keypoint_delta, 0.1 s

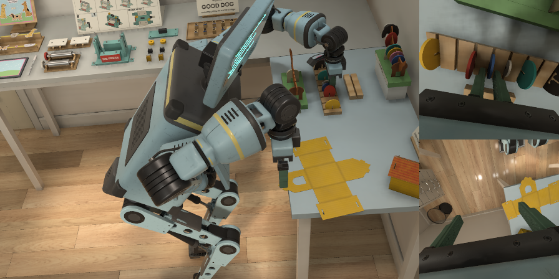R 70 941 815, 0 100 0, 2 0 100, 110. L 321 1225 1442, 1 100 0, 0 0 100, 16. Base. Camera 1268, -9 71 70, 99 12 0

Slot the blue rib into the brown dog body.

L500500500500499486500499514 B500500500
